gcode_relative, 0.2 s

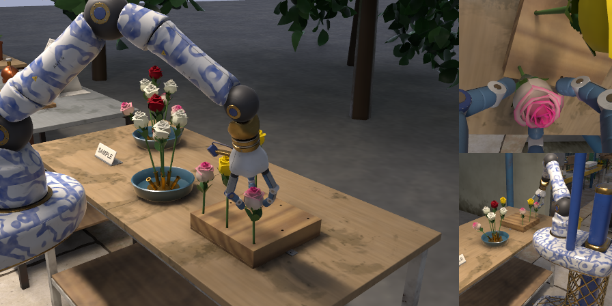R 475 -359 122, 27 9 -96, 95 -20 25, 49, tips 0 -32 147, 28 16 146, -28 16 147. Base. Camera -237 -1074 611, 62 70 -35, 75 -66 2

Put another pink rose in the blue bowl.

G91 G1 X0.0 Y0.0 Z0.0 A0.0 B0.0 C0.0 S31.1
M100 (thumb) 0.0 4.6 -1.7
M100 (index) -5.1 -2.7 -1.6
M100 (middle) 4.8 -3.6 -1.6
